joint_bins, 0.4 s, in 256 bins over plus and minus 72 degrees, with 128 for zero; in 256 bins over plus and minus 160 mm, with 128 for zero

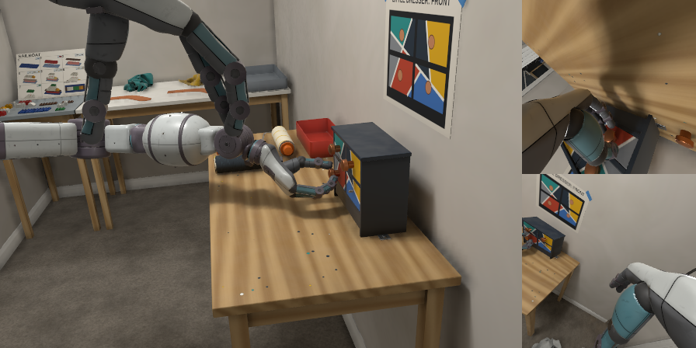R joints 148 57 -72 111 84 -97 52, 687 -249 414, 0 0 -100, 100 0 0, 119, tips 21 -14 152, 30 130 154, 6 130 155. L joints 96 55 -62 88 81 -23 -127, 994 329 89, 100 1 0, -1 82 57, 29, tips 21 -34 153, 34 -82 154, 9 -83 154. Torso joints 275. Base. Camera 749 -716 536, 7 92 -38, 99 -10 -7

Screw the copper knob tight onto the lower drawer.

128 128 128 128 128 128 128 255 128 128 128 128 128 128 128 128 128 118 126 140 125 157 133 110 61 128 128 128 128 128 128 128 128 128 128 128 128 128
